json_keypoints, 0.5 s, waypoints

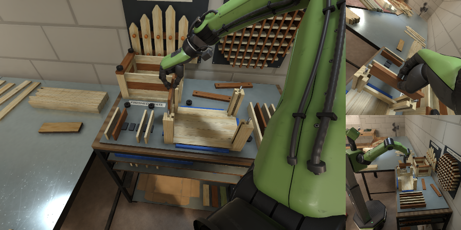R 526 -329 1084, 2 1 -100, 66 75 2, 5, tips 16 36 124, 24 56 126, 6 56 125, -10 43 56. Base. Head -35 47. Camera 116 -47 1454, 56 -39 -73, -58 -82 0
{"arm": {"points": [523.8, -330.2, 1204.2, 518.2, -338.5, 1084.0, 534.7, -319.6, 1084.5], "thumb": [15.8, 35.7, 124.2], "index": [24.3, 55.7, 125.5], "middle": [6.4, 55.9, 124.5], "ring": [-9.9, 43.3, 55.5]}, "base": [0.0, 0.0, 0.000], "head": [-0.614, 0.819]}

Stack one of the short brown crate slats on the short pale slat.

{"arm": {"points": [523.4, -330.2, 1186.3, 519.6, -336.6, 1066.1, 532.8, -321.6, 1066.5], "thumb": [17.3, 47.1, 120.1], "index": [22.7, 50.1, 123.0], "middle": [6.1, 50.8, 122.3], "ring": [-9.8, 43.3, 55.4]}, "base": [0.0, 0.0, -0.001]}
